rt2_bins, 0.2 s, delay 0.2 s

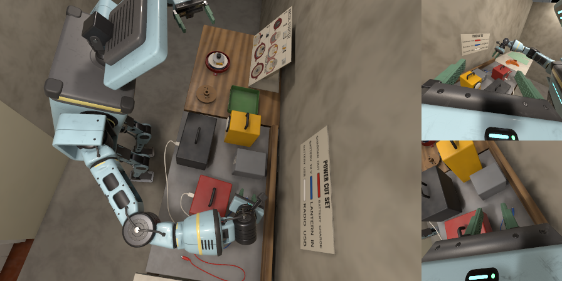R 604 -421 1048, 30 58 -75, 89 -45 1, 40. L 404 184 1291, 40 -91 -8, -92 -40 -6, 110. Base. Camera 358 -545 1912, 12 37 -92, 99 -3 11

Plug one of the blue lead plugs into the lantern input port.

0 128 128 128 128 128 128 163 128 128 128 128 128 128 0 132 131 127
